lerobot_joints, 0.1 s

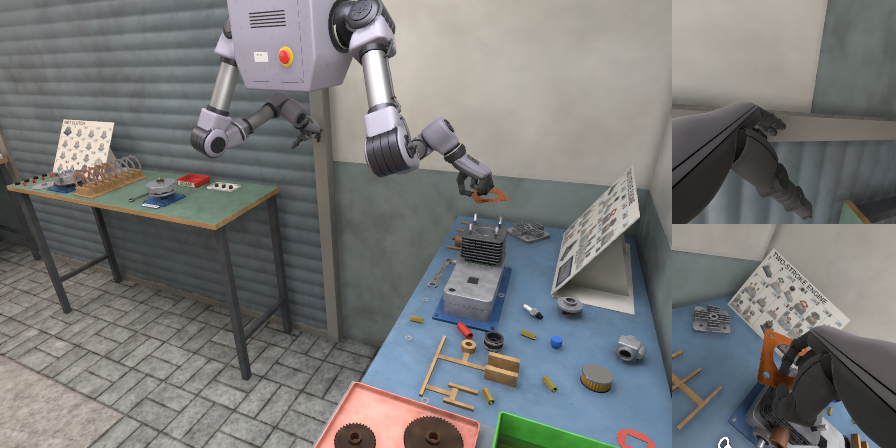R joints -39 26 125 -19 -81 91, 234 -451 222, 2 -2 -100, 33 -94 3, 6, tips 15 31 109, 22 58 110, 5 45 63, -12 43 55, -28 40 50. L joints -30 12 139 158 60 165, 345 282 285, 24 63 -74, -96 26 -8, 96, tips 15 12 123, 26 -105 124, 5 -106 125, -16 -106 122, -40 -102 103. Torso joints 658. Base. Camera -955 -845 707, 72 55 -42, 59 -81 -6
{"right_j1.pos": -39.0, "right_j2.pos": 25.8, "right_j3.pos": 124.7, "right_j4.pos": -19.1, "right_j5.pos": -81.2, "right_j6.pos": 91.2, "right_grip.pos": 6, "right_thumb_x.pos": 14.8, "right_thumb_y.pos": 30.6, "right_thumb_z.pos": 108.7, "right_index_x.pos": 21.8, "right_index_y.pos": 57.6, "right_index_z.pos": 110.1, "right_middle_x.pos": 5.0, "right_middle_y.pos": 45.3, "right_middle_z.pos": 62.7, "right_ring_x.pos": -11.8, "right_ring_y.pos": 42.6, "right_ring_z.pos": 55.5, "right_little_x.pos": -27.8, "right_little_y.pos": 40.2, "right_little_z.pos": 50.4, "left_j1.pos": -29.8, "left_j2.pos": 12.3, "left_j3.pos": 139.1, "left_j4.pos": 158.4, "left_j5.pos": 60.5, "left_j6.pos": 165.0, "left_grip.pos": 100, "left_thumb_x.pos": 15.0, "left_thumb_y.pos": 12.0, "left_thumb_z.pos": 123.1, "left_index_x.pos": 25.9, "left_index_y.pos": -105.4, "left_index_z.pos": 124.4, "left_middle_x.pos": 5.0, "left_middle_y.pos": -106.2, "left_middle_z.pos": 125.3, "left_ring_x.pos": -16.1, "left_ring_y.pos": -106.3, "left_ring_z.pos": 121.7, "left_little_x.pos": -39.7, "left_little_y.pos": -102.0, "left_little_z.pos": 103.2, "t1.pos": 657.6, "forward.pos": 0.0, "left.pos": 0.0, "turn_left.pos": 0.0}

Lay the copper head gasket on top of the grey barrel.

{"right_j1.pos": -42.4, "right_j2.pos": 28.3, "right_j3.pos": 126.2, "right_j4.pos": -17.6, "right_j5.pos": -86.3, "right_j6.pos": 100.9, "right_grip.pos": 0, "right_thumb_x.pos": 17.5, "right_thumb_y.pos": 43.5, "right_thumb_z.pos": 102.9, "right_index_x.pos": 20.9, "right_index_y.pos": 45.9, "right_index_z.pos": 103.3, "right_middle_x.pos": 5.0, "right_middle_y.pos": 44.9, "right_middle_z.pos": 63.0, "right_ring_x.pos": -11.6, "right_ring_y.pos": 42.3, "right_ring_z.pos": 55.8, "right_little_x.pos": -27.5, "right_little_y.pos": 40.2, "right_little_z.pos": 50.3, "left_j1.pos": -29.8, "left_j2.pos": 12.2, "left_j3.pos": 139.1, "left_j4.pos": 158.3, "left_j5.pos": 60.4, "left_j6.pos": 164.9, "left_grip.pos": 100, "left_thumb_x.pos": 15.0, "left_thumb_y.pos": 11.9, "left_thumb_z.pos": 123.1, "left_index_x.pos": 25.9, "left_index_y.pos": -105.4, "left_index_z.pos": 124.4, "left_middle_x.pos": 5.0, "left_middle_y.pos": -106.2, "left_middle_z.pos": 125.3, "left_ring_x.pos": -16.1, "left_ring_y.pos": -106.3, "left_ring_z.pos": 121.7, "left_little_x.pos": -39.7, "left_little_y.pos": -102.0, "left_little_z.pos": 103.2, "t1.pos": 657.6, "forward.pos": -0.1, "left.pos": -0.1, "turn_left.pos": 0.0}
